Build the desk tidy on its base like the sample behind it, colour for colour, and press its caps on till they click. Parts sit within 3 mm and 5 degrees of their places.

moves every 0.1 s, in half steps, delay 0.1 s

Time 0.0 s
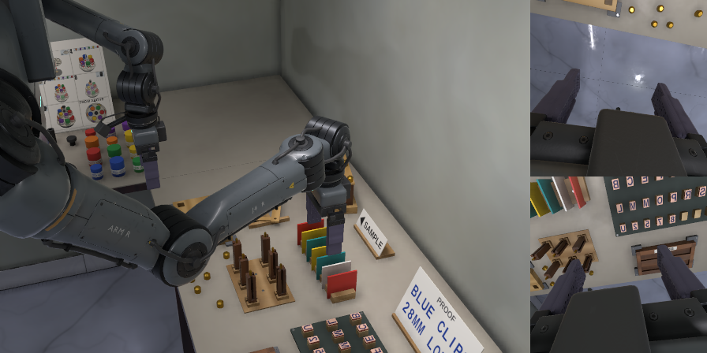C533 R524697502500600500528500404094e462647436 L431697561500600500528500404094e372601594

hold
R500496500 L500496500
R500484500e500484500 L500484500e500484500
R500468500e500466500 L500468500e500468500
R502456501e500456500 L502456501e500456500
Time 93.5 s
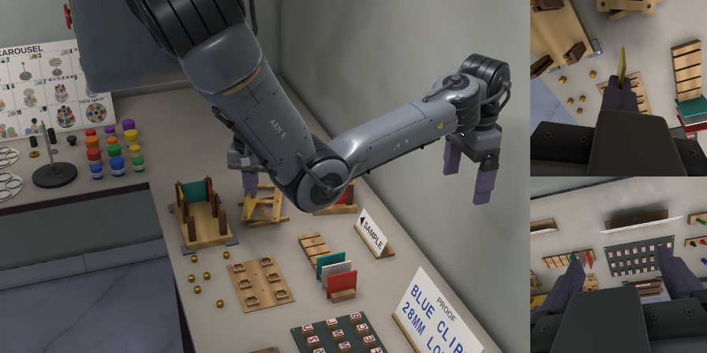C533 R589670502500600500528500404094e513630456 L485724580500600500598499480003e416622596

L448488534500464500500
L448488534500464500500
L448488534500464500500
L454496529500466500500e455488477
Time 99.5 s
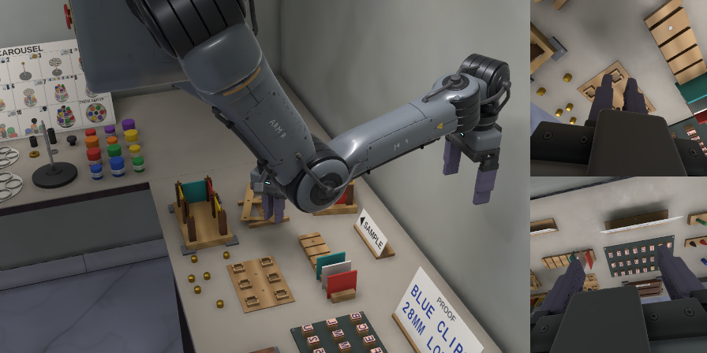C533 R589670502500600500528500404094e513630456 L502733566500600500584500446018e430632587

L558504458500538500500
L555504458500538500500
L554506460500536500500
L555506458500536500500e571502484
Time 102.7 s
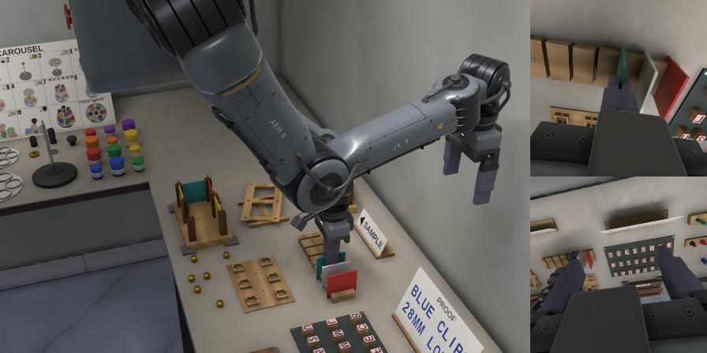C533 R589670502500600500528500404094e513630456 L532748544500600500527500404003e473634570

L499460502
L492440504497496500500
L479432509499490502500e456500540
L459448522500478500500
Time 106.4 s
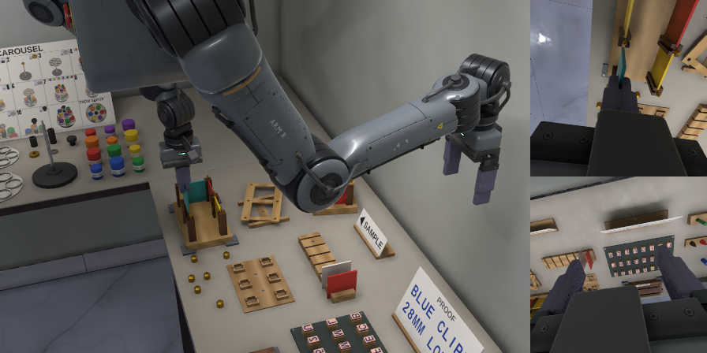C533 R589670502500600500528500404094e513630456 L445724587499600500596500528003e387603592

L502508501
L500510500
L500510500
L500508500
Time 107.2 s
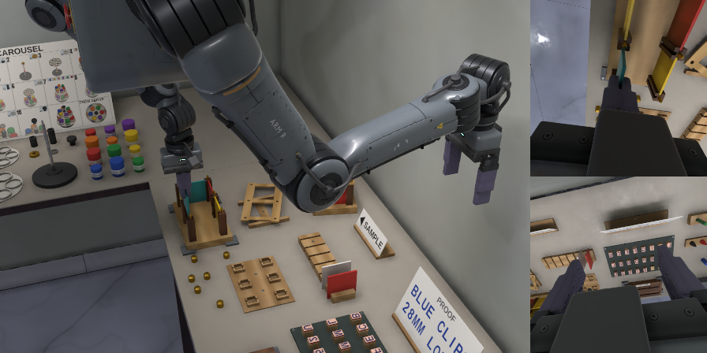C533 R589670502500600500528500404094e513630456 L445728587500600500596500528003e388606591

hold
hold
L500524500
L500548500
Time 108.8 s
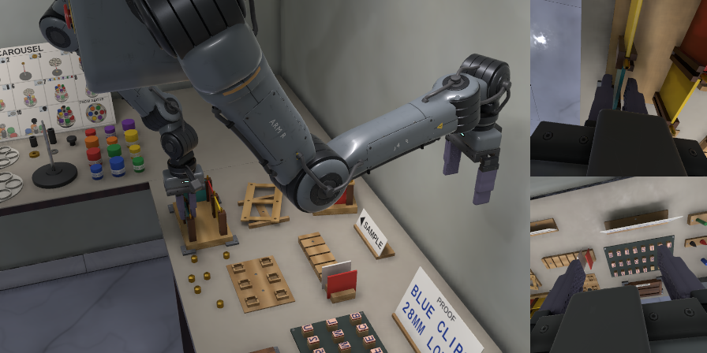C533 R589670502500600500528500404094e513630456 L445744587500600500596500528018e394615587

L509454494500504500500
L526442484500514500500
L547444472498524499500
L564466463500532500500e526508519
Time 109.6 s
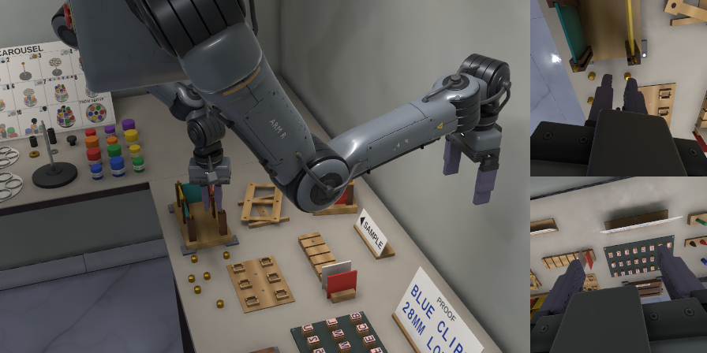C533 R589670502500600500528500404094e513630456 L467731574500600500599500490018e403619590

L573506457500538500500
L572506456500536500500
L575506455500536500500
L575504455500538500500e571532490
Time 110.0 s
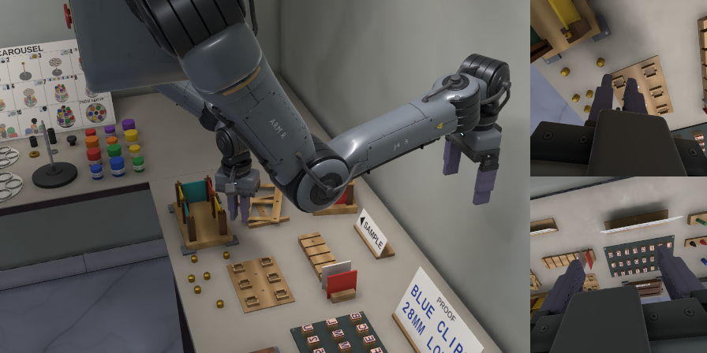C533 R589670502500600500528500404094e513630456 L482733566500600500594500465018e412625589

L573504457499538502500
L575506458500538500500
L575506455498538499500
L573504457498536499500
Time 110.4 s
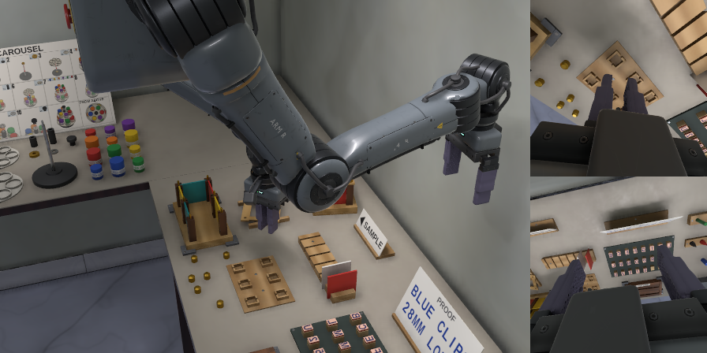C533 R589670502500600500528500404094e513630456 L498734556500600500580500440018e428632586

L573504457500536500500
L572506456500538500500
L575506455500538500500
L575506458500538500500
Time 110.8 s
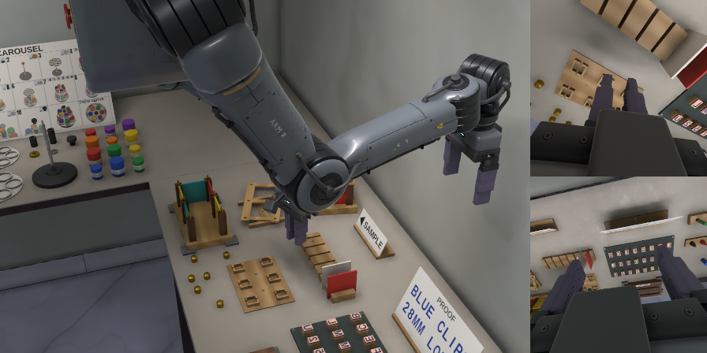C533 R589670502500600500528500404094e513630456 L515735547500600500559500419018e445636580

L573504457500536500500
L569508459500534500500
L563516461500532500500
L542522476500522500500
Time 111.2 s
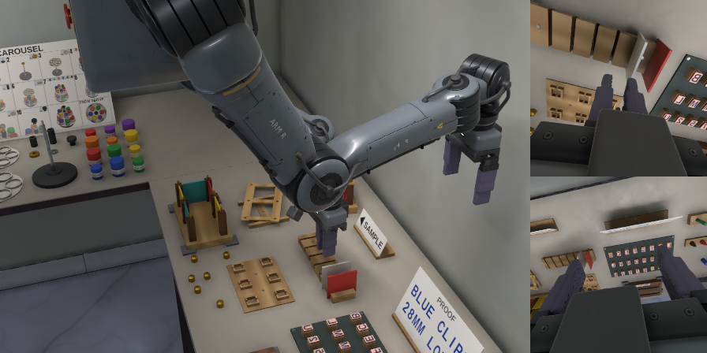C533 R589670502500600500528500404094e513630456 L531737538500600500535500406018e464636573

L518526489500510500500
L504518498
hold
hold
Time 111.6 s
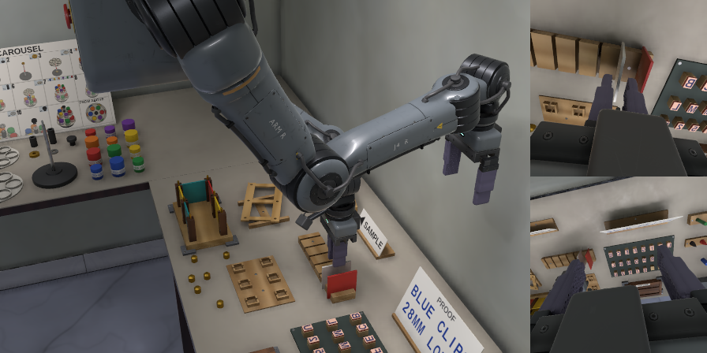C533 R589670502500600500528500404094e513630456 L535741536500600500528500404018e473634568

hold
L498510499
L498520499
L500524497
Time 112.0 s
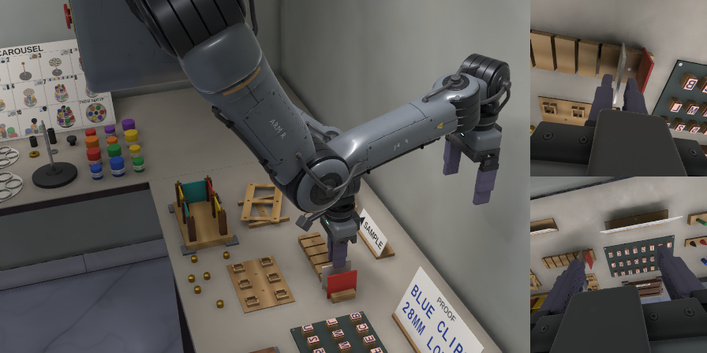C533 R589670502500600500528500404094e513630456 L535743535500600500528500404018e473634567

L500524500
L500520500
L500512500
hold
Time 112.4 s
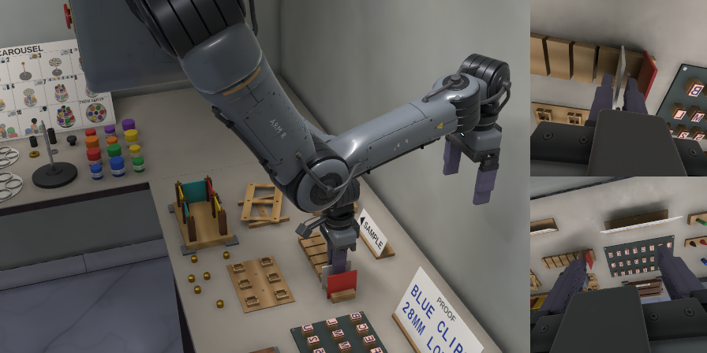C533 R589670502500600500528500404094e513630456 L535747535500600500528500404018e475634564

L502502501
L502500501500500500482
L500500500
hold
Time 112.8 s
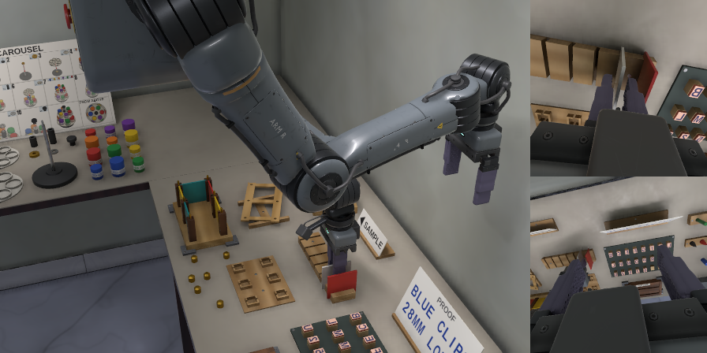C533 R589670502500600500528500404094e513630456 L535748535500600500528500404018e476634564

hold
hold
hold
hold
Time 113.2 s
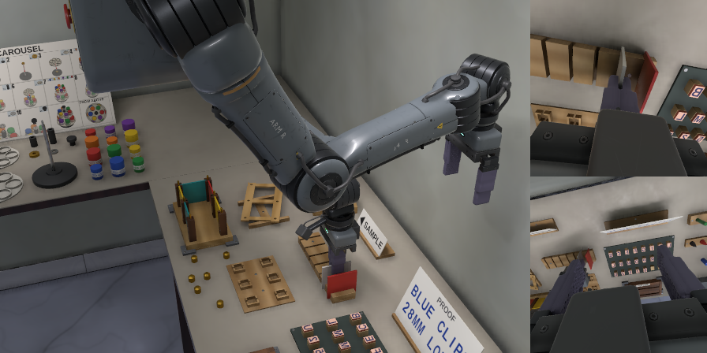C533 R589670502500600500528500404094e513630456 L535748535500600500528500404003e476634564

hold
L500482500e498498516
L497460500
L491438509
L477430518
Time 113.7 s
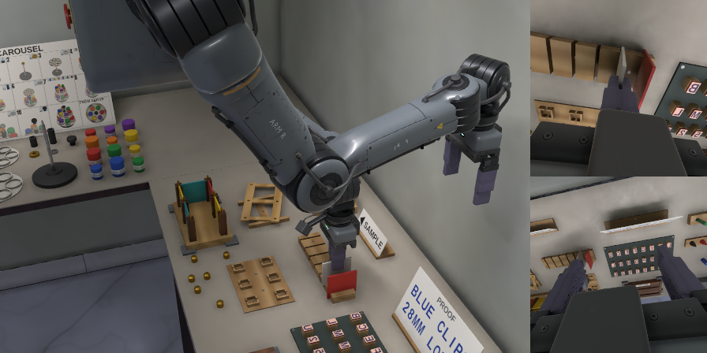C533 R589670502500600500528500404094e513630456 L535743535500600500528500404003e474634567

L455446539
L433468555
L417480563
L416482565
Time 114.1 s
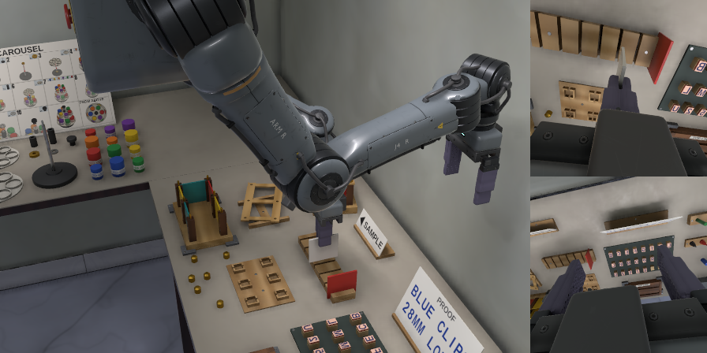C533 R589670502500600500528500404094e513630456 L525732543500600500528500404003e460635579

L417482566e427476566
L417482566
L417482566
L416482565
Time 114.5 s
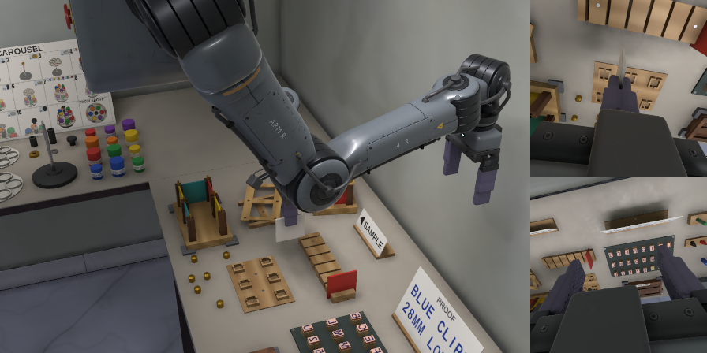C533 R589670502500600500528500404094e513630456 L507727557500600500528500404003e443630593

L417482566
L419482567
L419482564
L417482566
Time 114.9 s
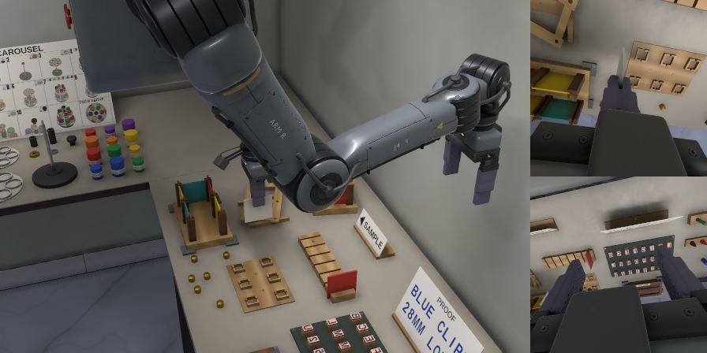C533 R589670502500600500528500404094e513630456 L489723571500600500528500404003e428619605

L417484566
L417488566
L417490566
L419490564
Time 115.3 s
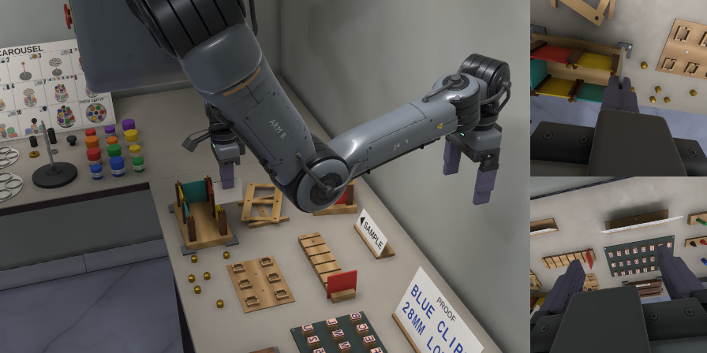C533 R589670502500600500528500404094e513630456 L470720585500600500528500404003e417602616

L428500559
L440512548
L464520526
L486522509
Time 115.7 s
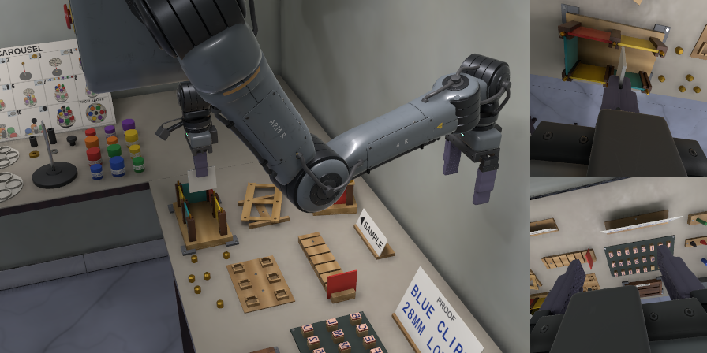C533 R589670502500600500528500404094e513630456 L453720599500600500528500404003e413589622

L497514500
hold
L500500500
hold
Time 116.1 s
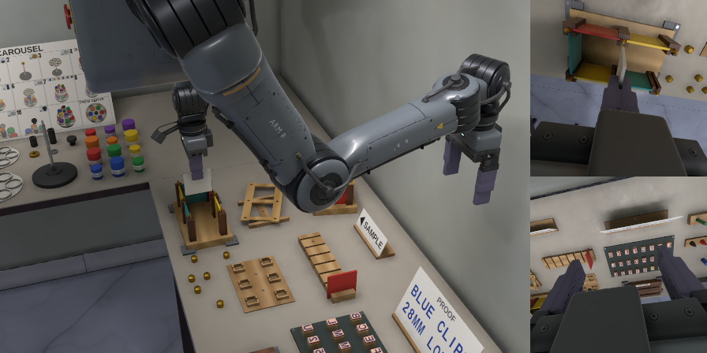C533 R589670502500600500528500404094e513630456 L452723599500600500528500404003e413591621

hold
L500502500
L500506500
L500508500
L500508500
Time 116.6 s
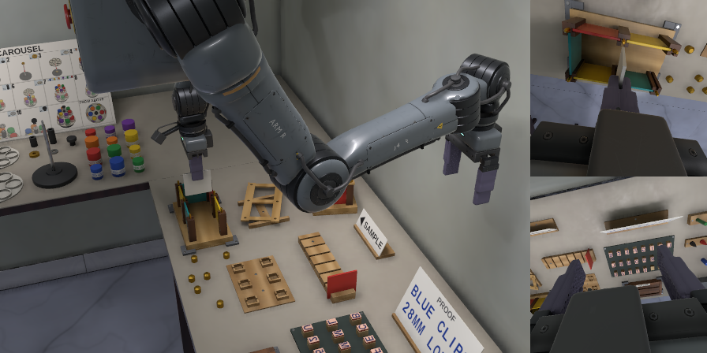C533 R589670502500600500528500404094e513630456 L452724599500600500528500404003e413591620

L500510500
L500510500
L500508500
L500508500
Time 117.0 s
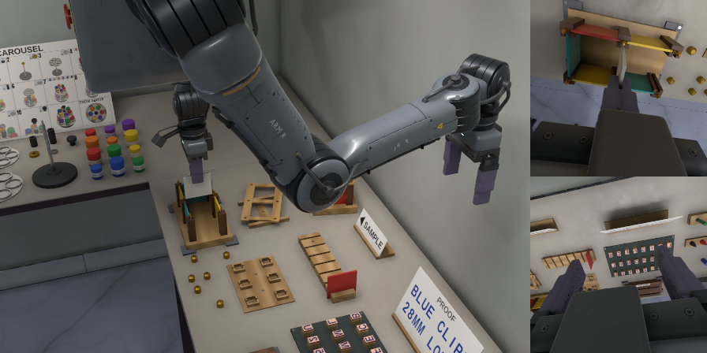C533 R589670502500600500528500404094e513630456 L452726599500600500528500404003e412593619

L500508500
L500508500
L500508500
L500508500
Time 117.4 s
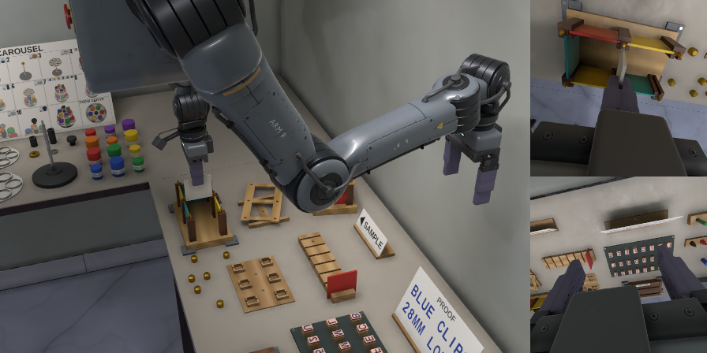C533 R589670502500600500528500404094e513630456 L452728599500600500528500404003e412595618

L500506500
hold
hold
hold
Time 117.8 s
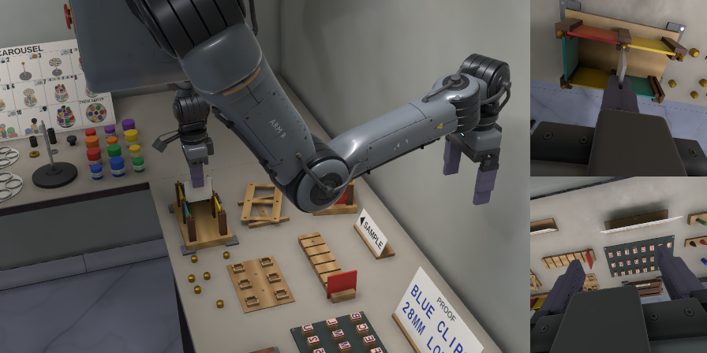C533 R589670502500600500528500404094e513630456 L452729599500600500528500404003e412596618

L500522500e507516493
L500546500
L501560498
L500562500
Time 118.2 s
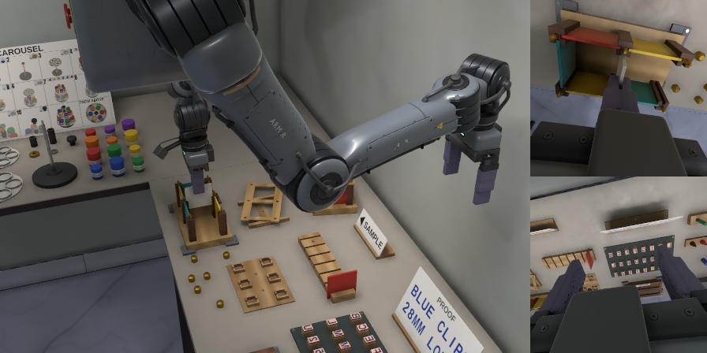C533 R589670502500600500528500404094e513630456 L452735599500600500528500404003e413600616

L500544500
L502520501500500500515
L499506502
L500502500
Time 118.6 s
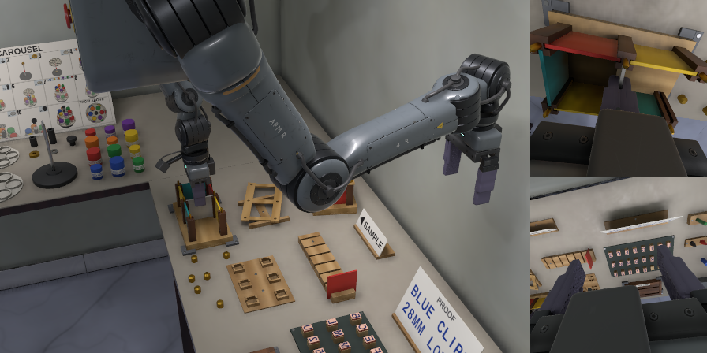C533 R589670502500600500528500404094e513630456 L452743599500600500528500404003e415608611

hold
hold
hold
hold
